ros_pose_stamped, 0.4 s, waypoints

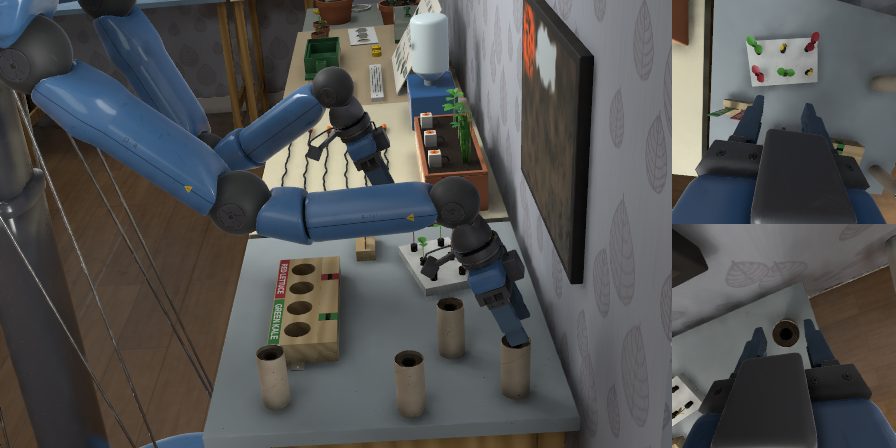R 758 -317 129, 40 -8 -91, -21 -98 0, 55. L 577 79 189, 38 0 -93, 0 -100 0, 55. Base. Camera 561 -1430 880, -5 89 -45, 100 1 -9
right_pose: {position: {x: 0.7579, y: -0.3171, z: 0.1288}, orientation: {x: 0.972, y: -0.102, z: 0.208, w: 0.021}}
right_gripper: {position: 0.0550}
left_pose: {position: {x: 0.5767, y: 0.0791, z: 0.1891}, orientation: {x: -0.981, y: 0.000, z: -0.192, w: 0.001}}
left_gripper: {position: 0.0550}
base: {forward: 0.0000, left: 0.0000, turn_left: 0.000}

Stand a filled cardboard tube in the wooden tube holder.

right_pose: {position: {x: 0.7550, y: -0.3158, z: 0.1137}, orientation: {x: 0.972, y: -0.102, z: 0.208, w: 0.021}}
left_pose: {position: {x: 0.5767, y: 0.0792, z: 0.1881}, orientation: {x: -0.983, y: 0.000, z: -0.184, w: 0.001}}
base: {forward: -0.0006, left: 0.0000, turn_left: 0.000}
